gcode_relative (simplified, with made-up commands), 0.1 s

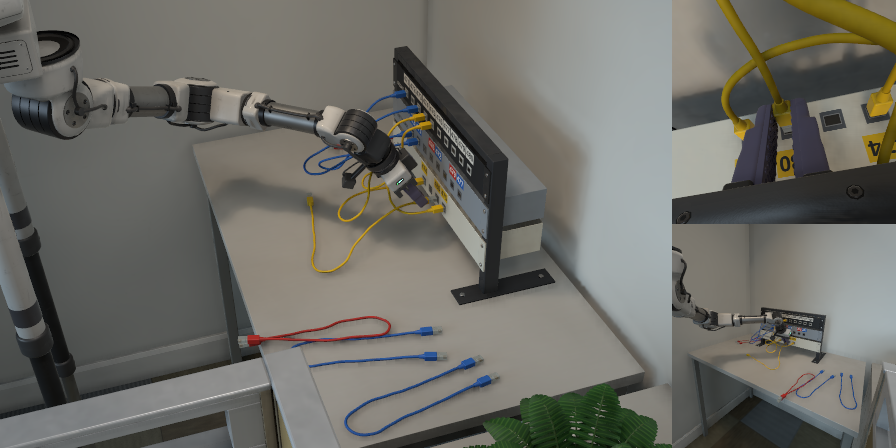R 894 -59 90, 58 -2 -82, 4 100 0, 12. Base. Camera 298 -1448 1111, 23 78 -58, 95 -31 -4

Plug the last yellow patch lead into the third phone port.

G91 G1 X3.0 Y0.4 Z-0.1 A0.0 B0.0 C0.0 S0.3
M100 (base) -0.3 0.0 0.0
